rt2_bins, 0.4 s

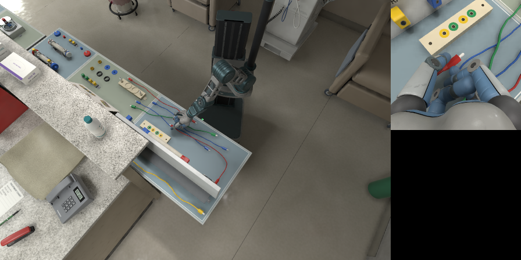R 447 -305 846, 23 -64 -74, -86 22 -46, 3, tips 0 -27 167, -17 0 124, 0 -5 144, 23 0 95. Base. Camera 1086 -28 2247, -40 -9 -91, -15 99 -3

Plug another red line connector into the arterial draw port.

0 149 151 129 126 140 173 255 128 128 128 128 128 128 128 128 128 128 128 128 128 128 128
